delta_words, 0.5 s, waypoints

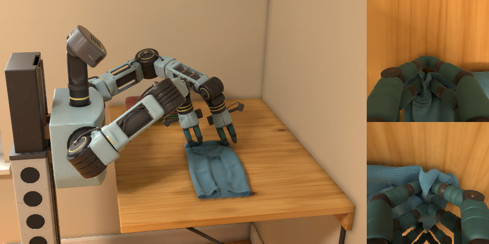R 51 814 1706, 27 96 5, -17 0 99, 1, tips 18 -11 128, 19 6 127, -19 5 127, -19 -5 126. L 177 813 1721, 33 94 6, 17 0 -99, 0, tips 19 4 131, 19 -5 133, -19 -11 130, -19 7 128. Base. Camera 835, 0 39 92, 100 -1 0

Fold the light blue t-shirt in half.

R right 3 up 36 near 12 close 1t500524486i500468476m500468475r500531476 L right 2 up 34 near 10 tipaway 0t500470477i500544458m500541467r500464471 B500500500
